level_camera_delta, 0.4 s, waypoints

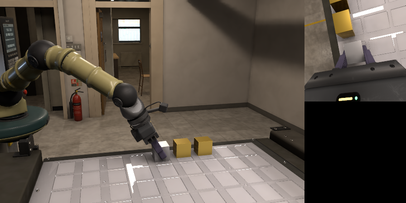R 25 395 827, 49 87 11, 21 0 -98, 42. Camera 419, 0 26 96, 100 0 0

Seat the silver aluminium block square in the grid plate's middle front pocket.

R502503501498500506490
